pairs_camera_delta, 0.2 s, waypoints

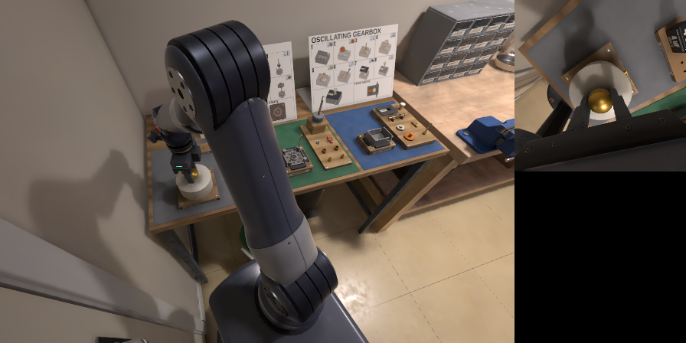R -207 8 738, 0 61 79, -1 -79 61, 36. Base. Camera 677, 0 -60 -80

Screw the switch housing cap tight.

position x=+0 y=+1 z=+0 rotation rx=+1.0 ry=+15.8 rz=+20.7 grip=-9 | base forward=+0 left=+0 turn_left=+0.0
